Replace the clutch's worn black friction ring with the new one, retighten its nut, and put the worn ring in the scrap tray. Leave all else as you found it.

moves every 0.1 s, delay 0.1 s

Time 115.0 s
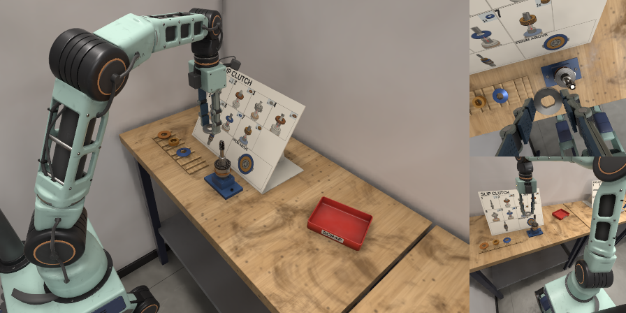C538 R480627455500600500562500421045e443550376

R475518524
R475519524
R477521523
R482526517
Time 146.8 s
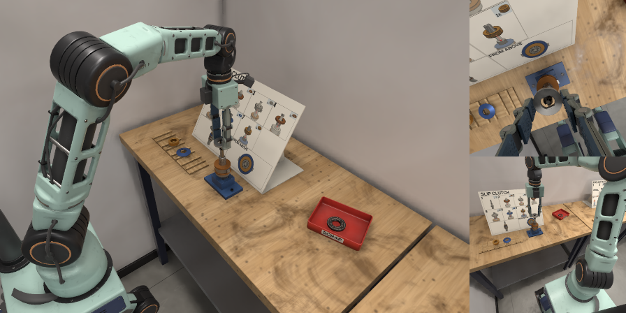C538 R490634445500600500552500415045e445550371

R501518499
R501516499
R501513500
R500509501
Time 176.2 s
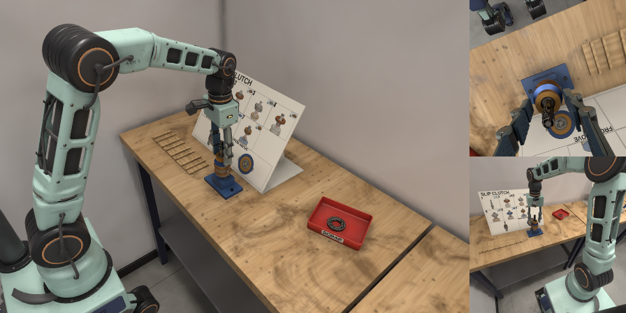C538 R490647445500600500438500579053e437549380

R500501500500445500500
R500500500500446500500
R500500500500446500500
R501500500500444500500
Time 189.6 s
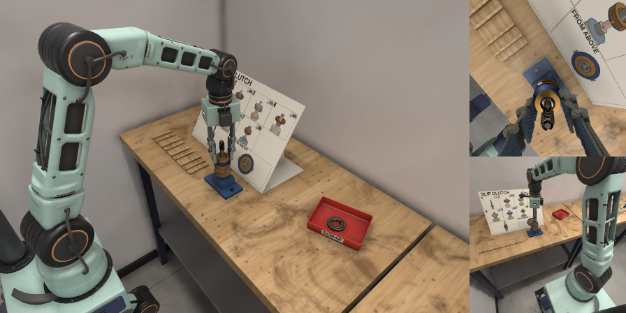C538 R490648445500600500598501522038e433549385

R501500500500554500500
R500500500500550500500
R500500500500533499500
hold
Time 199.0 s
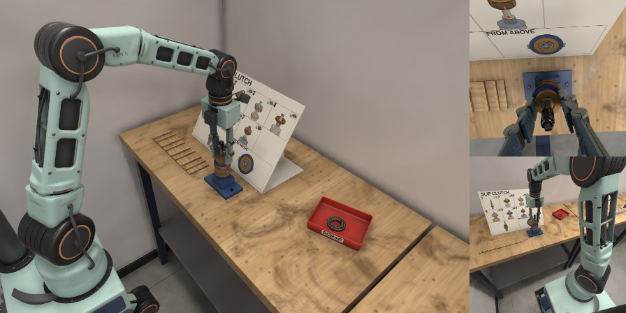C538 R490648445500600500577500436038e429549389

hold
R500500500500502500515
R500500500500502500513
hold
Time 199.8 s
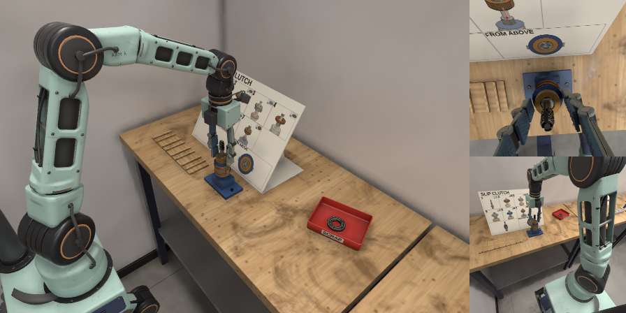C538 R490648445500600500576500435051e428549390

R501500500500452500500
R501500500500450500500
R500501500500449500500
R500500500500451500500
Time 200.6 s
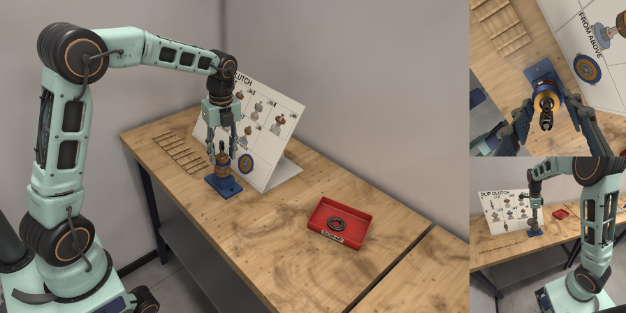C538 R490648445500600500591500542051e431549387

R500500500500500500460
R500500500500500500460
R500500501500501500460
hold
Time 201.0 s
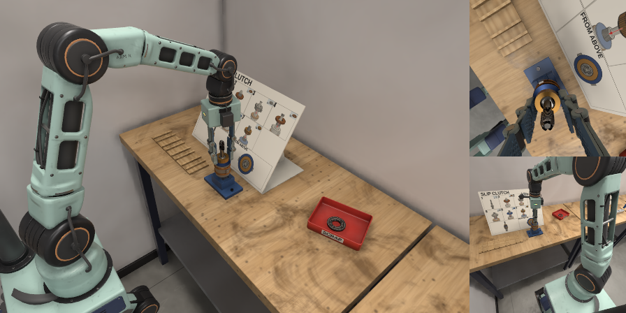C538 R490648445500600500591500542038e431549387

hold
hold
hold
R501500501501507500500
R501500500501514500500
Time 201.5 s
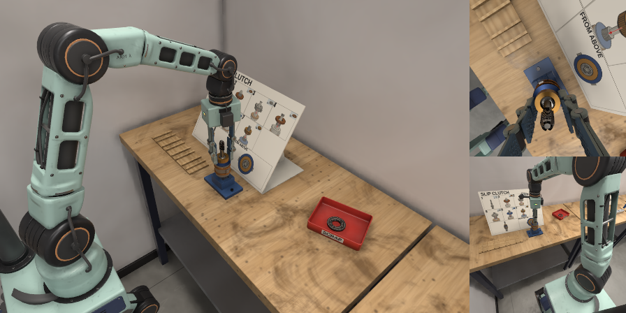C538 R490648445500600499591501541038e431549387

R501500500500512499500
hold
R501500500500504500500
hold
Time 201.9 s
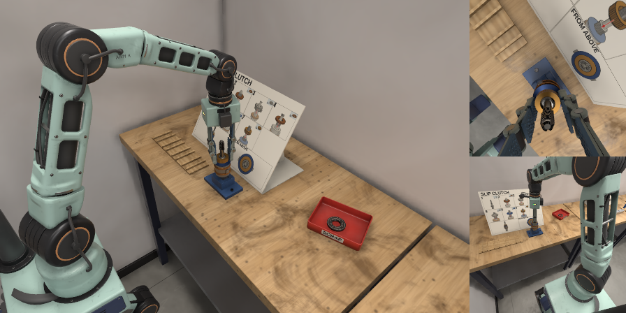C538 R490648445500600500595500532038e431549387

hold
R501499500500510499500
R501499500500517499500
R501499500500514499500
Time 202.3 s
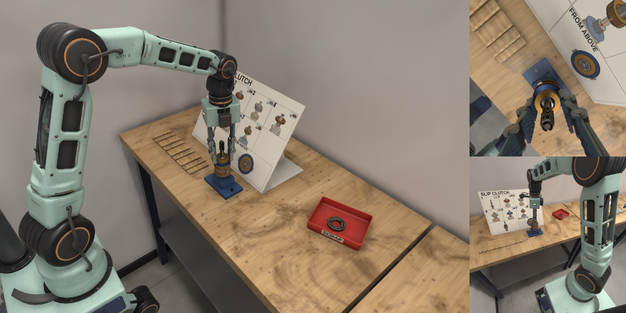C538 R490648445499600500596501530038e431549387

hold
R501499500
hold
R501499500500503500500
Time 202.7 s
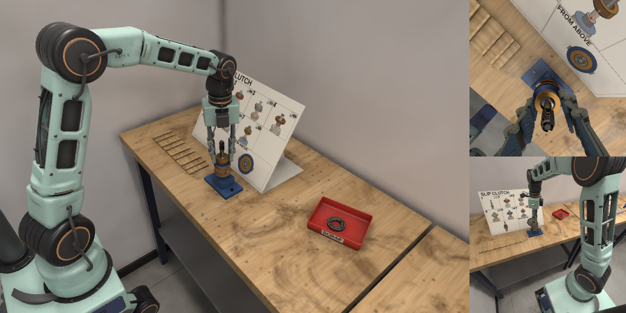C538 R490649445500600500599500517038e430549388

R501499500500510500500
R501499500500516500500
R501499500500512500500
hold
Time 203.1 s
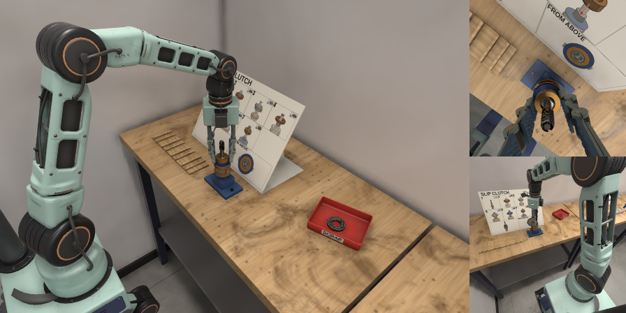C538 R490649445500600500600500504039e430549388

hold
R501499501500514499500
R500499501500526499500
R500499501501531500500
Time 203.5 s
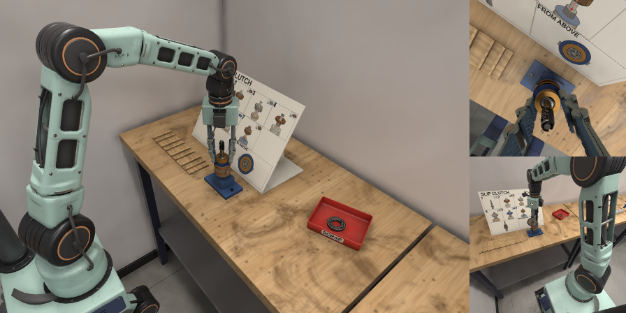C538 R490649445500600499600500490039e430549388

R501499500501531500500
R501499500500530499500
R500499500499529500500
R500499499500519500500
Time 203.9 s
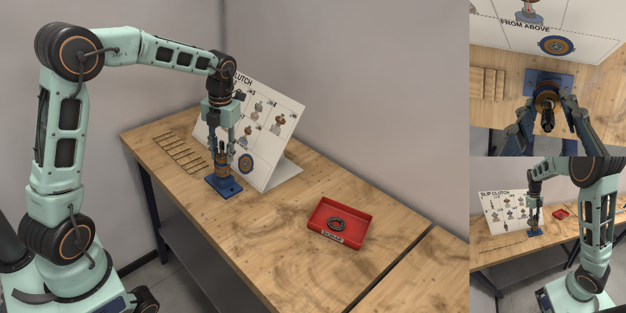C538 R490649445500600500586500449039e428549389

R500499500500508500500
hold
hold
hold
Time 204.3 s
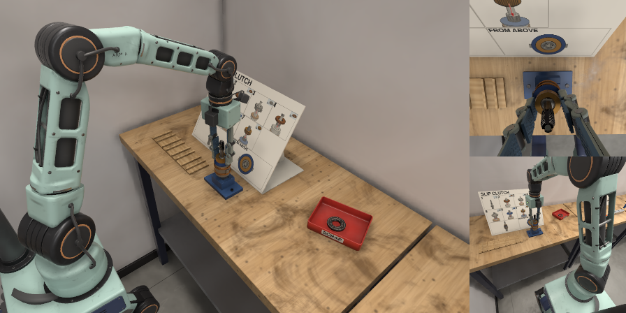C538 R490649445500600500580500440038e428550390

hold
R500498500
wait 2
R500498500500501500514
R500498500500501500513
hold
R500500499500500500500
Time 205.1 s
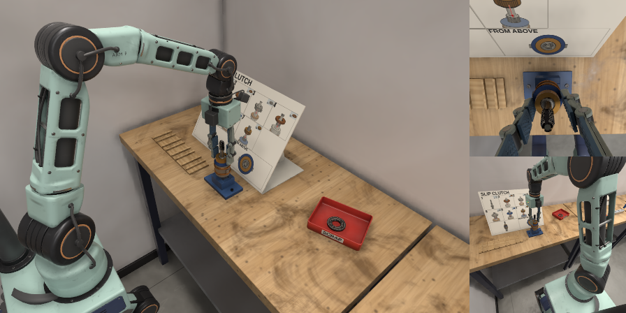C538 R490648445500600500579500439051e428550390

hold
R500500500
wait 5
R500501500
hold
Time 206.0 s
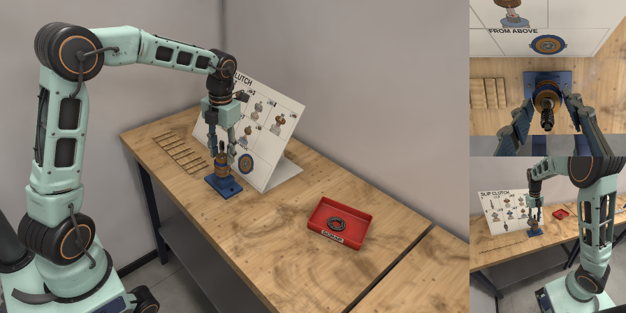C538 R490648445500600500580500439051e428550390

R500501500
hold
hold
R500500500500479500500
R500500500500458500500
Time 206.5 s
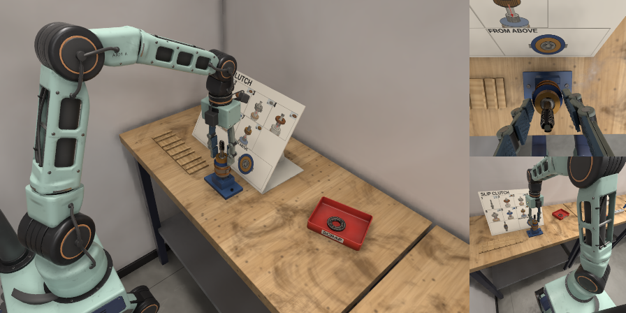C538 R490648445500600500580500439051e428550390

R500500500500451500500
R500500500500451500500
R500500500500450500500
R501500499500451500500
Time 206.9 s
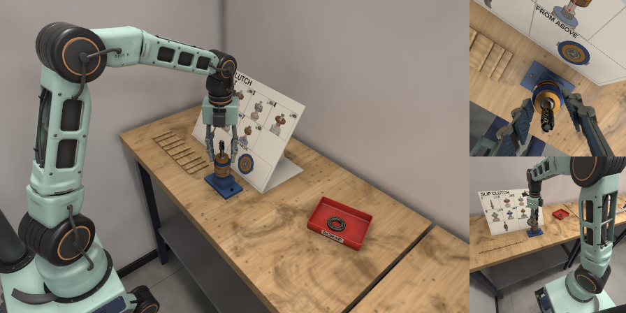C538 R490648445500600500600500503051e430549388

R500500499500450500500
R500500500500454500500
R500499500500472500500
R500499500500490500500
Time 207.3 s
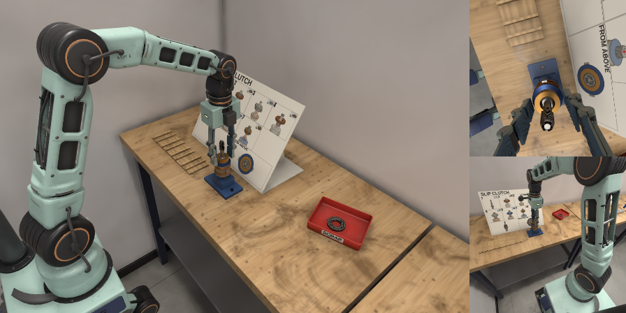C538 R490648445500600500577500563051e431549386

hold
R500500500500500500460
R500500500500501501460
R500500500500501501460
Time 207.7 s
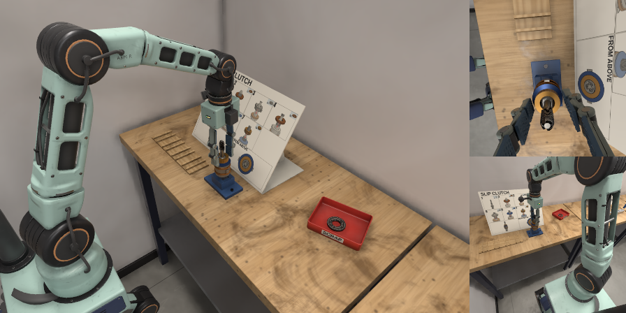C538 R490648445500600500566500575051e432549386

R500500500500500500460
R500501500500500499490
R500501500500500500490
R501501500500500500490
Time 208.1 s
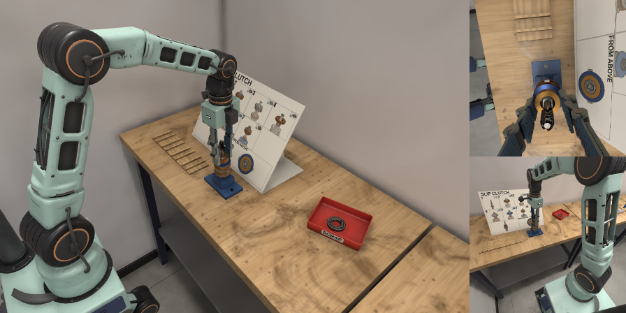C538 R490648445500600500566500575038e432549386

hold
hold
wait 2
R500500500500507500500
R500500500500512500500
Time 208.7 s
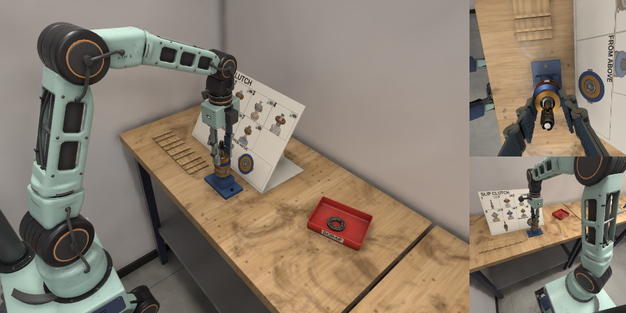C538 R490648445500600500566500575038e432549386

R500500500500510500500
hold
hold
R500501501500510500500
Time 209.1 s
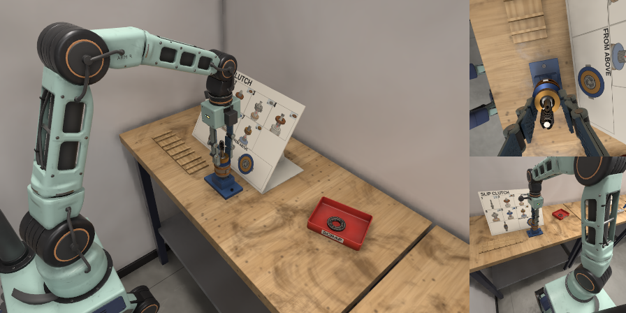C538 R490648445500600500573500569038e431549386

R499501501501515500500
R500501501501512500500
R500501500500506500500
hold
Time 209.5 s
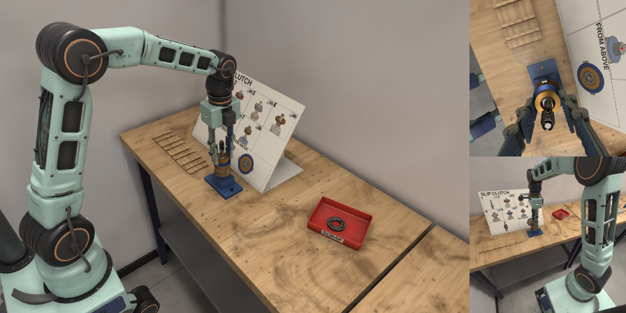C538 R490648445500600500581500559039e431549386

hold
R501500500500509500500
R501500500500514500500
R500500500500511500500
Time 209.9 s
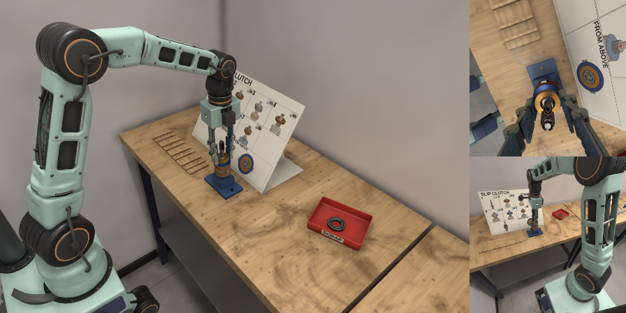C538 R490648445500600500582500557038e431549387

hold
hold
R500499500500508500500
R500499500500514500500
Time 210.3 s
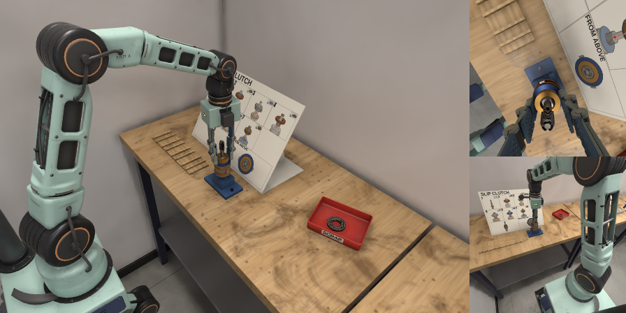C538 R490648445500600500588500547038e431549387

R500499500500511500500
hold
hold
hold
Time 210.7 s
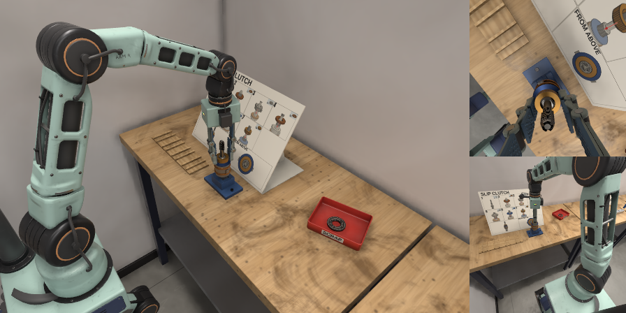C538 R490649445500600500594500535038e430549387

hold
R500498500
hold
R500497500
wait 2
R500497500500523500500
R500498500500546500500
R500498502501554500500
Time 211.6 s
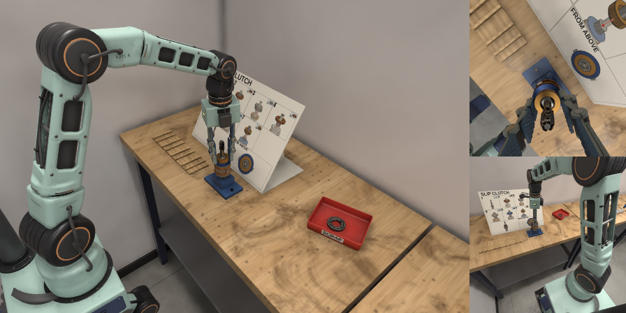C538 R490649445500600499597500523038e430549387

R500498501500552500490
R500498501500533500490
R500498500500514500490
R500498499
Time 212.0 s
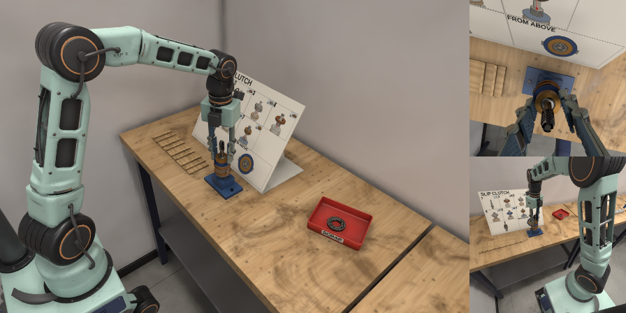C538 R490648445500600500591500459039e429550389

hold
hold
hold
R500498499500501500518
hold
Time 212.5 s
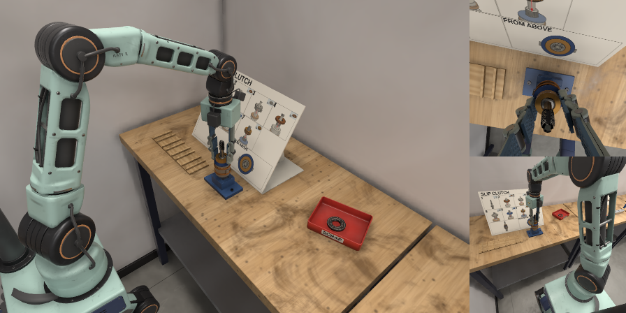C538 R490648445500600500590500457038e429549389

hold
hold
R499498500
R500492500
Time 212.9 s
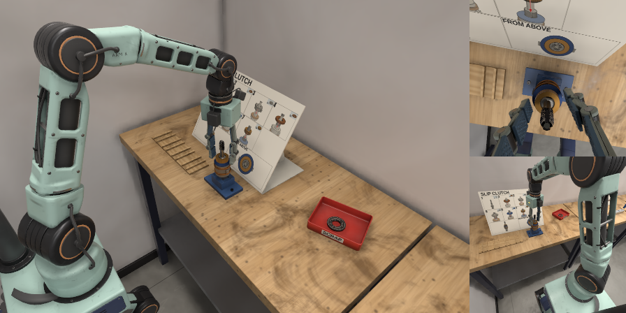C538 R490648445500600500590500456057e428549389

R500485500500500500511
R500479500
R500473500500500500525
R501466500
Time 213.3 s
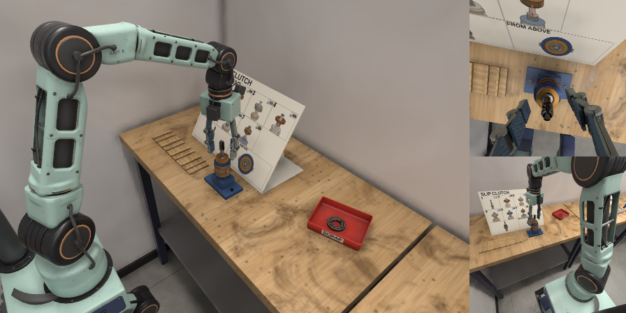C538 R490642445500600500590500456068e428549387

R499461499499500500531
R497456499
R491458494500500500533
R482467486
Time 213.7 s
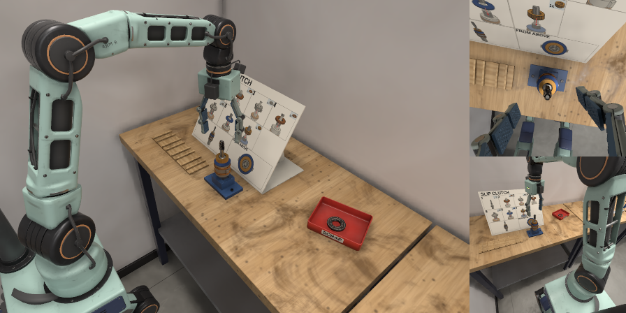C538 R489625445500600500590500456101e426547384

R476474481500500500523
R474480481
R476485482
R479487484
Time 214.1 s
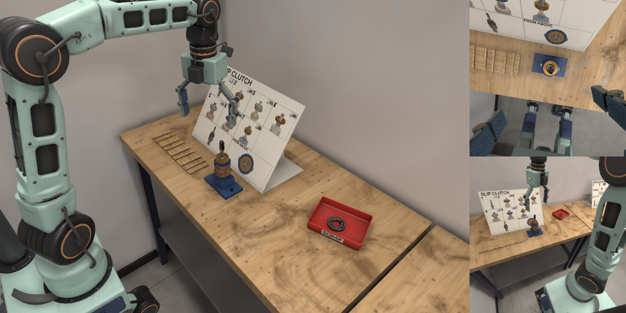C538 R480613438501600501590500456138e419544374

R483489487
R487491489
R489494491
R492495494
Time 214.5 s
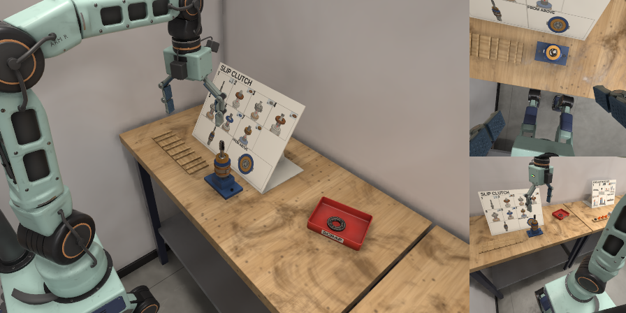C538 R473608432501600501590500456138e415542365

R495497497
hold
hold
hold
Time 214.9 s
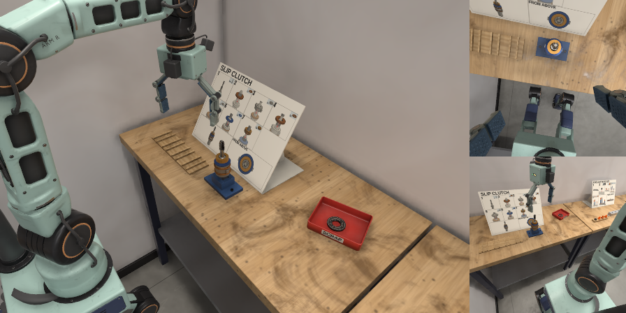C538 R470607430500600500590500456138e413542362

hold
hold
R500501500
hold
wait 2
